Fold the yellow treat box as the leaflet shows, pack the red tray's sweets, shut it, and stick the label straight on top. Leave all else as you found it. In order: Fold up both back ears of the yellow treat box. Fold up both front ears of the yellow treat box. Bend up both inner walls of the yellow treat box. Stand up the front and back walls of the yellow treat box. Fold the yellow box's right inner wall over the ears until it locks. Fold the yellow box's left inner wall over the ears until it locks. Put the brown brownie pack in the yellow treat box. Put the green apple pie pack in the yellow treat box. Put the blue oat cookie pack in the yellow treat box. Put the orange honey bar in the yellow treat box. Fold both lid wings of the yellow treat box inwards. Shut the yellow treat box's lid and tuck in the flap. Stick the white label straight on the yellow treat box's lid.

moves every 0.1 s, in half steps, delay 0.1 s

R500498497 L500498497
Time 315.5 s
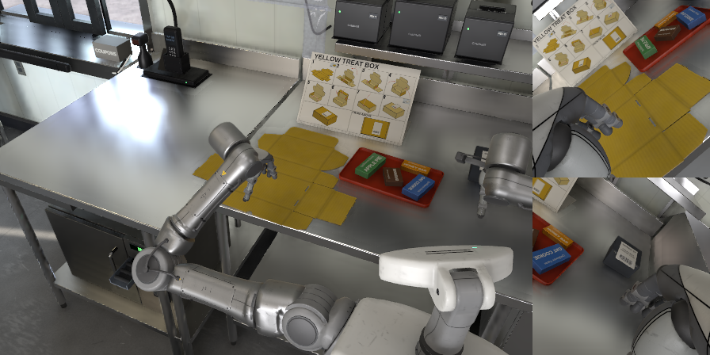C538 R640686468500600500552500585104t509490633i525612635m507613635r489613631e698657395 L500701498500600500448500415104t509510633i525388635m507387635r489387631e441709430

B500502500
B499507501
L500498497 B498515502
B497523503
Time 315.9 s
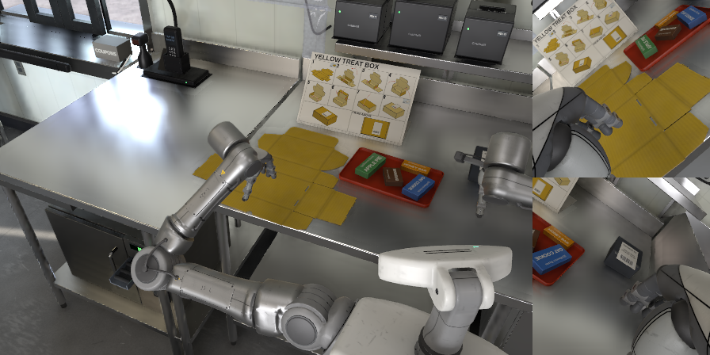C538 R638686469500600500552500585104t509490633i525612635m507613635r489613631e697656396 L499701499500600500448500415104t509510633i525388635m507387635r489387631e440709430

B496531504
B495538505
B495545506
B494550507
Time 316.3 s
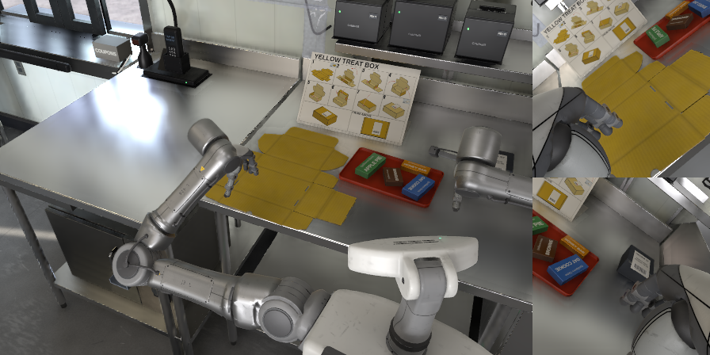C538 R624686475500600500551500586104t509490633i525612635m507613635r489613631e685656402 L484701503500600500449500414104t509510633i525388635m507387635r489387631e429709433

B493556507
B492560508
B492564508
B491567509
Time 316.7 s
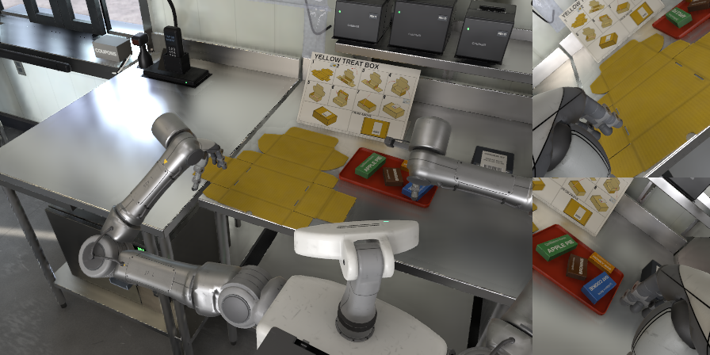C538 R600686486500600500549500587104t509490633i525612635m507613635r489613631e664656414 L459701511500600500451500413104t509510633i525388635m507387635r489387631e407709440

B491570509
B491571510
R502498496 B491571510
B491570510
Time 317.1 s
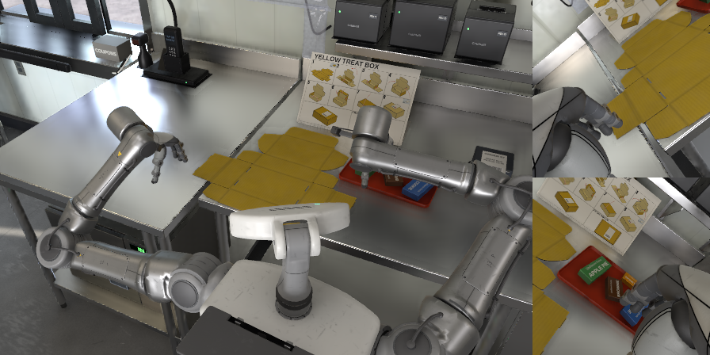C538 R570686498500600500547500588104t509490633i525612635m507613635r489613631e636656427 L429701520500600500453500412104t509510633i525388635m507387635r489387631e378709447

B491569509
B492567509
B492563508
B492559508
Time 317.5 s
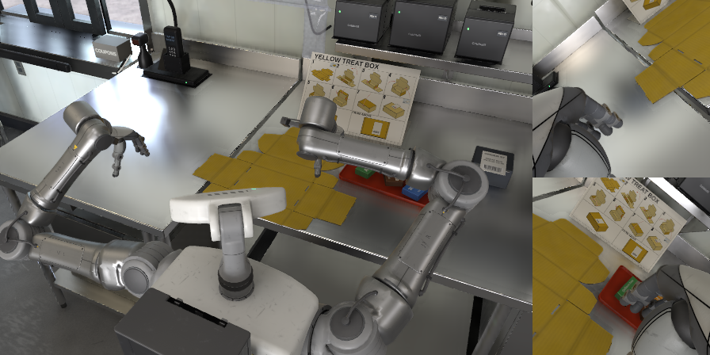C538 R540686510500600500545500590104t509490633i525612635m507613635r489613631e608656440 L399701527500600500456500410104t509510633i525388635m507387635r489387631e350709453

B493554507
B494549507
B495543506
B495536505
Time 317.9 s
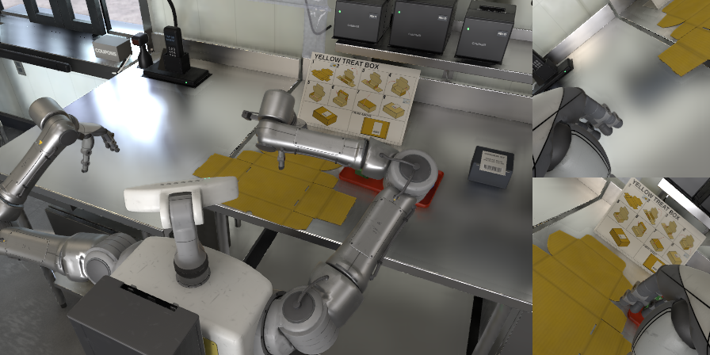C538 R517686518500600500543500590104t509490633i525612635m507613635r489613631e585657450 L375701533500600500457500410104t509510633i525388635m507387635r489387631e327709458

B496529503
B497522503
B499514502
hold
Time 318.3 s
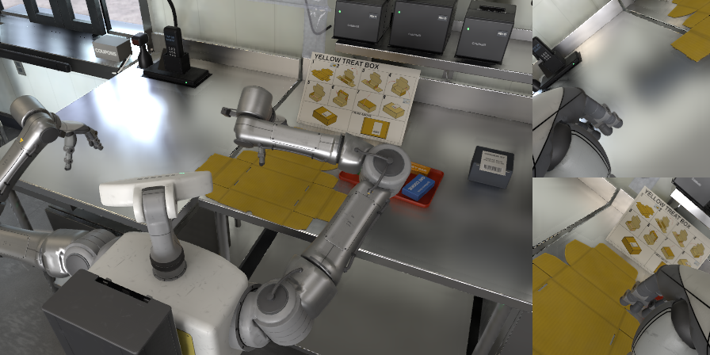C538 R505686522500600500542500591104t509490633i525612635m507613635r489613631e572657456 L363701535500600500458500409104t509510633i525388635m507387635r489387631e314708460

hold
hold
hold
hold
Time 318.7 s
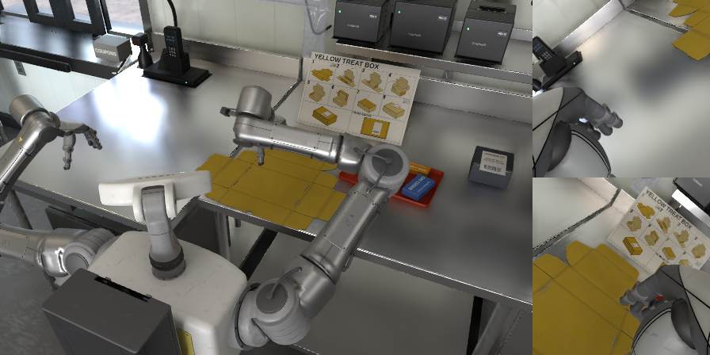C538 R505686522500600500542500591104t509490633i525612635m507613635r489613631e571657456 L363701535500600500458500409104t509510633i525388635m507387635r489387631e312708461

hold
hold
hold
hold
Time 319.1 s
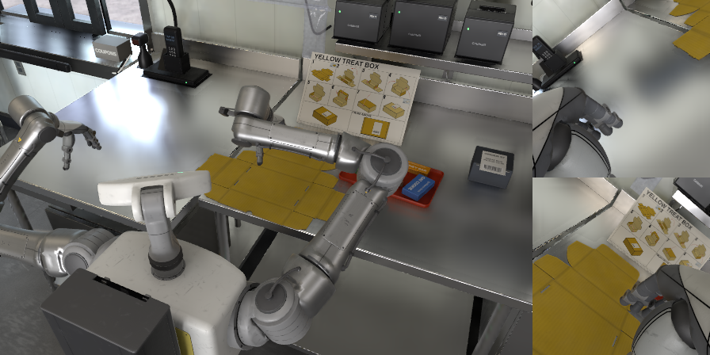C538 R504686522500600500542500591104t509490633i525612635m507613635r489613631e571656457 L362701536500600500458500409104t509510633i525388635m507387635r489387631e312709461

R500492497e497494503 L500492497e500492500
R500480497e497484503 L500480497e500482500
R500466497e497470503 L500466497e500468500
R502454496e497460503 L502454496e500458503
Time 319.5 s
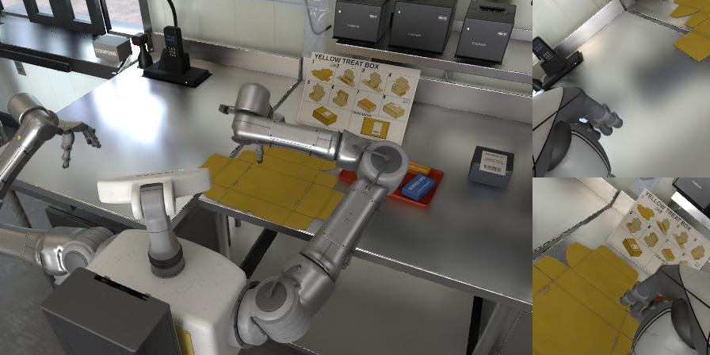C538 R504683522500600500542500591104t509490633i525612635m507613635r489613631e571655457 L362699536500600500458500409104t509510633i525388635m507387635r489387631e312707461

R502444496e496452501 L502444496e501448504
R502448496e497454503 L502446496e501452504
R500450497e497454503 L500450497e500452503
R500454497e497456503 L501454499e500454500
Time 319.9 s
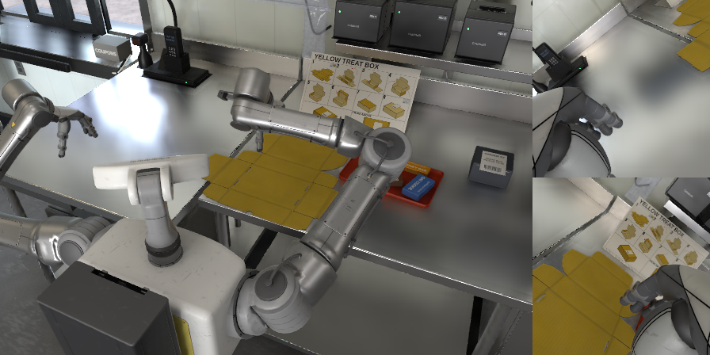C538 R504673522500600500542500591104t509490633i525612635m507613635r489613631e570646456 L362688536500600500458500409104t509510633i525388635m507387635r489387631e312698461

R500454497e497458503 L501454499e500454500
R503454497e499458501 L502454496e501456501
R503456497e499460501 L502456496e500458500
R502460496e499462501 L502460496e500460500
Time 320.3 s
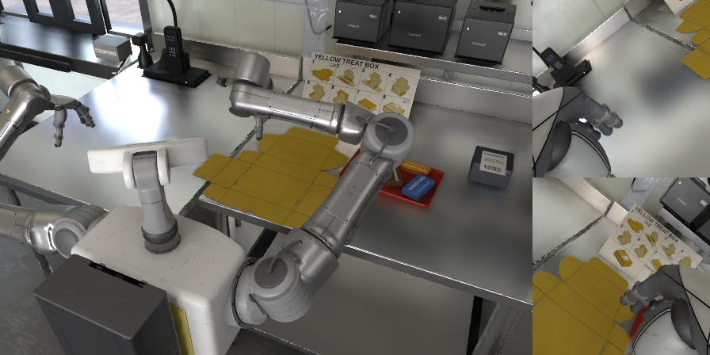C538 R504664522500600500542500591104t509490633i525612635m507613635r489613631e570637456 L362679536500600500458500409104t509510633i525388635m507387635r489387631e312689461

R500460497e497464503 L500458497e500460500
R500460497e498464504 L500460497e501462501
R500458497e498460504 L500458497e500458500
R502456496e500458503 L502454496e500456500
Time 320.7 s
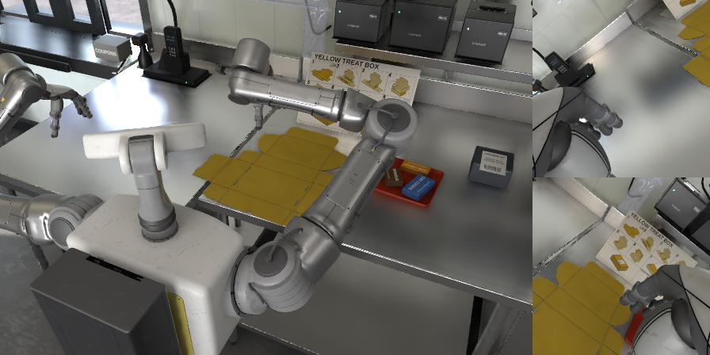C538 R504656522500600500542500591104t509490633i525612635m507613635r489613631e570629456 L362671536500600500458500409104t509510633i525388635m507387635r489387631e312681461

R502454496e499456501 L502452496e500452500
R502456496e499458501 L502456496e500456500
R502464496e500464503 L502464496e500462497
R500476497e501474504 L500476497e500474497
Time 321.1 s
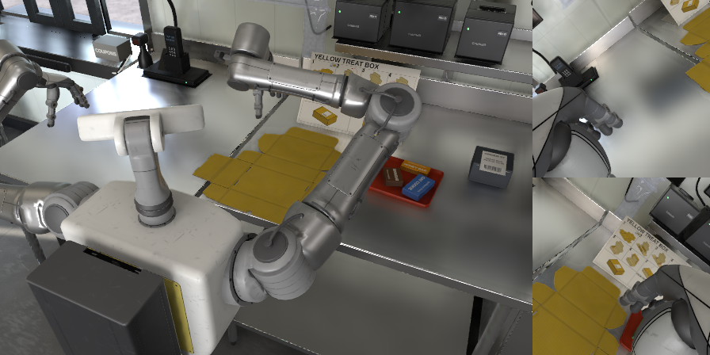C538 R504647522500600500542500591104t509490633i525612635m507613635r489613631e570620456 L362662536500600500458500409104t509510633i525388635m507387635r489387631e312672461

hold
hold
hold
hold
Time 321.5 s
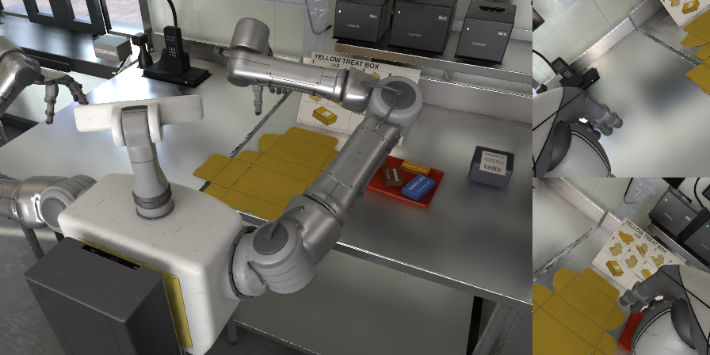C538 R504646522500600500542500591104t509490633i525612635m507613635r489613631e571616457 L362661536500600500458500409104t509510633i525388635m507387635r489387631e312669460

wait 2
R502498496 Li498500500m499510500r500504501
Li495500500m498537491r499525499
Li493500500m499559467r499561478
Li494500500m501551450r500563450
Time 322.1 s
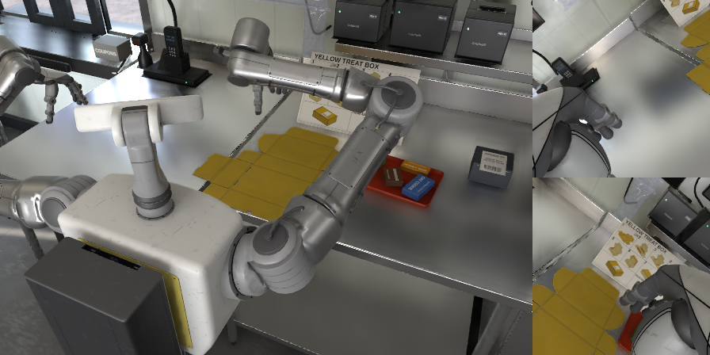C538 R504646522500600500542500591104t509490633i525612635m507613635r489613631e571616457 L362661536500600500458500409099t509510633i523388635m505402634r488394632e312669461

Li496500500r502540444
Lr502511462
Lm501502492r501499487
Lm500501495r500500496
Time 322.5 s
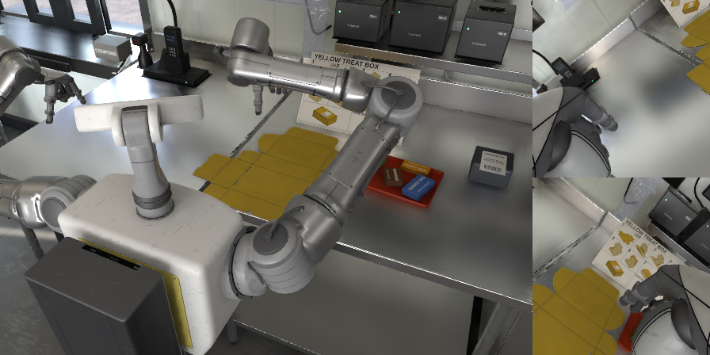C538 R504646522500600500542500591104t509490633i525612635m507613635r489613631e571616457 L362661536500600500458500409073t509510633i517388634m506452585r489457576e312669461

hold
Ri498500500m499490500r500496501
Ri495500500m498463491r499475498 Lr500500499
Ri493500500m499441467r499439478
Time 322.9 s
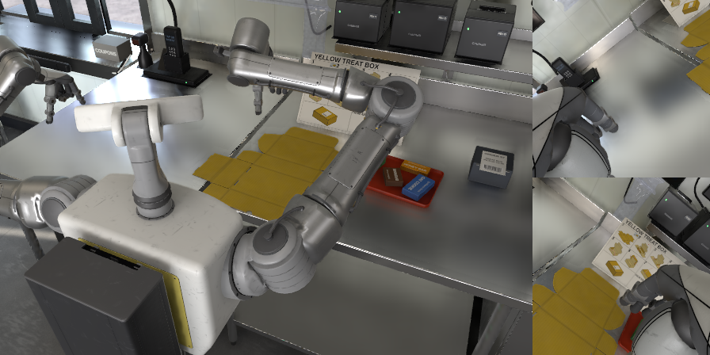C538 R504646522500600500542500591104t509490633i524612635m506611635r489612632e571616457 L362661536500600500458500409072t509510633i516390635m506453580r489457572e312669461

Ri494500499m501449450r500437450
Rm501473460r502460445
Rr502489462
Rm501498492r501500486
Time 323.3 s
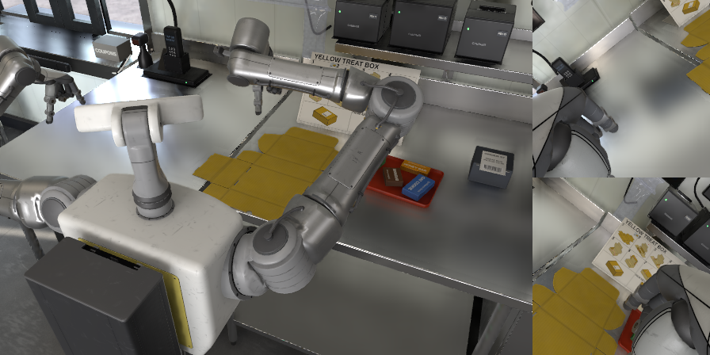C538 R504646522500600500542500591073t509490633i517609635m506549589r488543587e571616457 L362661536500600500458500409072t509510633i516390635m506453580r489457571e312668461

Rm501499495r500501496
R508508500501496499500t500504501i499501500 L513504502500504500500t501496501i500502501
R528540510503482497500t501508501i499497500m500500498r500500499 L546522518503514500500t501492501i500506501
R549570521506470497500t502510501i500493500 L578540532504524499500t502490500i500509500
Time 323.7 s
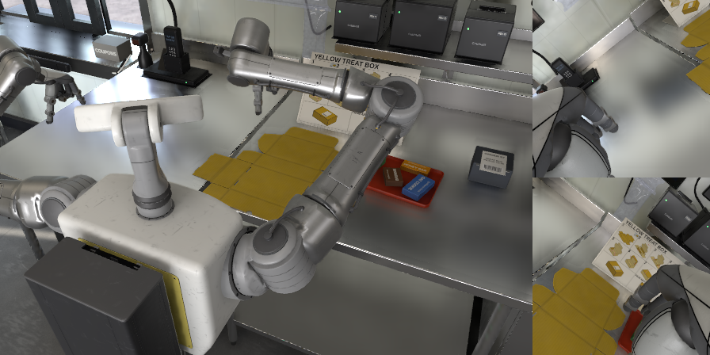C538 R505646522501600500541500591070t509491633i517608636m507547581r489544572e571617457 L363661536500600500458500409071t509509633i516390635m506453580r489457571e312668461

R561586526506464497500t502511500i500490500 L596550540506530497500t502489500i500510500
R563588524506464497500t502509500i500490499 L597552539509530498500t502490500i500510499
R558586523507464496500t502509497i500490496 L593552537509530498500t502490497i500510496
R556584522507462496500t502509493i500490492 L590552537507530496500t503490493i500510492
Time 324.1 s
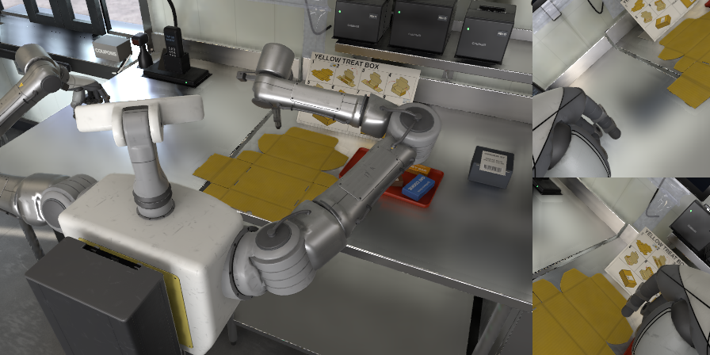C538 R515662528503600503519496598052t511504634i516597636m507547580r489543571e583631452 L380671544501600502441502419052t511496634i516402635m506453580r489457571e314666466

R555584525507462496500t503510491i500490490e544570460 L590552540507530496500t503490490i500510490
R558586525507464496500t502510491i500491492e539566459 L594552541507530496500t502490491i500509492
R560588524507464496500t502510494i500491495e535560458 L594552541507530496500t502490495i500510496
R560586524506464497500t502509497i501491498 L592550538507530496500t502492498i501509499
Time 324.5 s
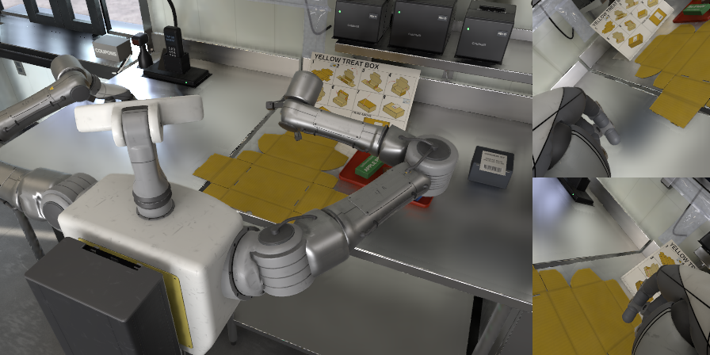C538 R526680533505600509492492599032t514517625i516583625m507547580r489543571e592645443 L398682553502600506426506433031t514482624i517417625m506453580r489457571e317657475

R558584525506464497500i500497500 L587550540507530496500i500503499e539510573
R555580525509464498500t501504500i501497500 L587546540509530495500t501497500i501504500
R555582525509464498500t500503500i500498500 L591552541509530495500t500497500i500502500
R558588525507464496500t499495502i501495499 L593556540507530496500t499503502i501507499m500500499r500500499
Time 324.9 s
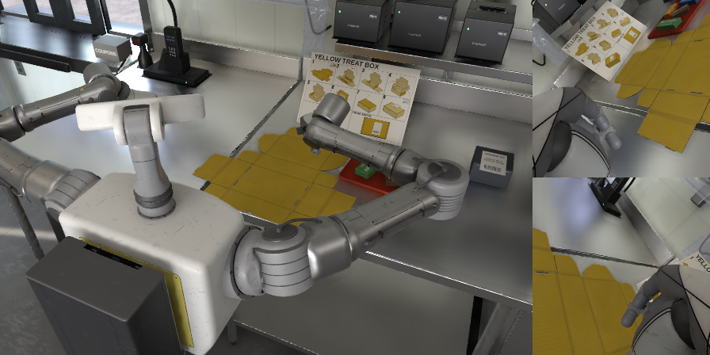C538 R538697539504599514467488594020t515525622i517576624m507547580r489543571e597654437 L416692561505599509414509450020t515475622i517424623m506453580r489457571e325657489

R561584526507466496500t500505498i502489497m500500497r500500497 L596552540506530497500t500500499i500501500m501500500r500500501
R560586524507464496500t500503499i500499500m500501500r500500499 L597550539507530499500t500496499i500503499r500499500
R560586524507464496500t501503499i499503501m500500501r500500501 L596550540509530498500t501497499i500498501m500500501r500500501
R556586522507466496500r500500502 L596550540509530498500i500499500
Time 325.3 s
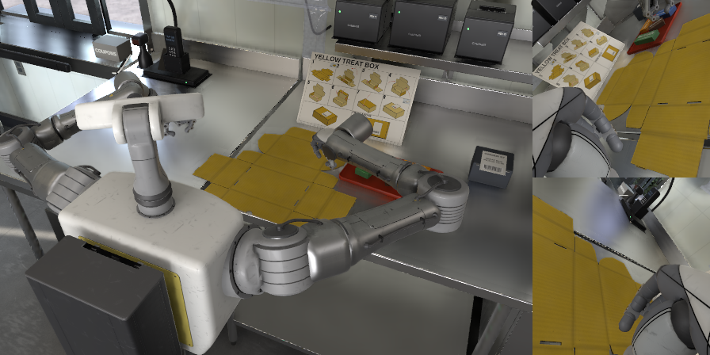C538 R550715545503598519444486582014t516528622i519568622m507547578r489543570e598661435 L435704570509599510405512470017t516474622i518428623m507453580r489457571e340674504

R544590519506472497500 L593552540507530496500
R532588511503480497500 L593552540507530496500
R517556504503488497500 L594552541509530498500
L594550541507530499500
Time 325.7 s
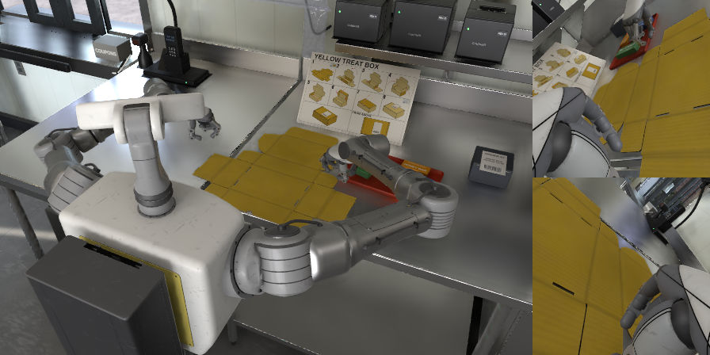C538 R559734550500597522429484568017t516527622i517574624m507547580r489543571e594670438 L454715579513598512401514491016t516472622i518427623m507453580r489457572e359684515

L594550538507530499500
L590554537507530499500
L575568532507526499500
L555574525506518497500
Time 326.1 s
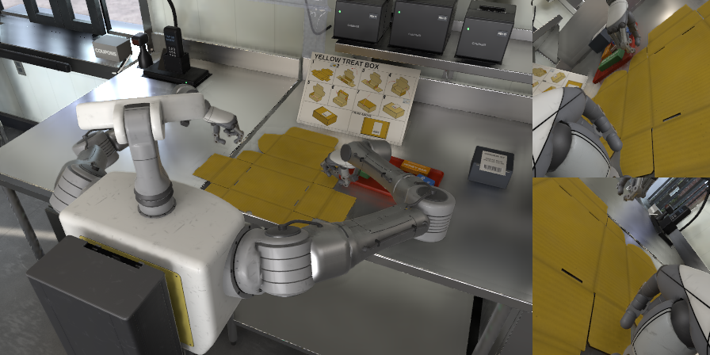C538 R560736550500597524427484567017t516527622i517574624m507547580r489543571e594672438 L473726588517598513402515513016t516472622i518427623m507453580r489457572e382689523

L531550513504510499500
hold
L499498496
hold
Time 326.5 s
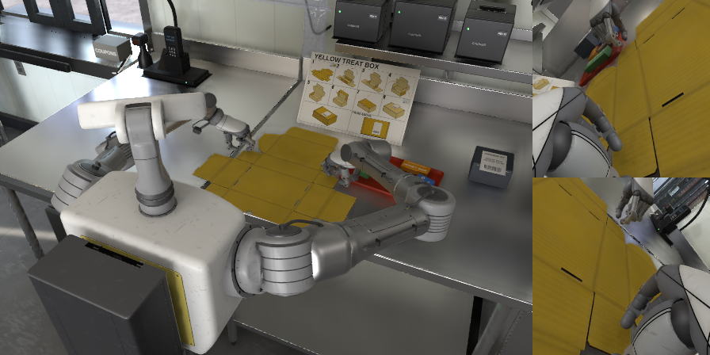C538 R560736550500597523427484567017t516527622i517574624m507547580r489543571e594671438 L481736592519597513404515522016t516472622i518427623m507453580r489457572e394692525

hold
hold
hold
L500496497
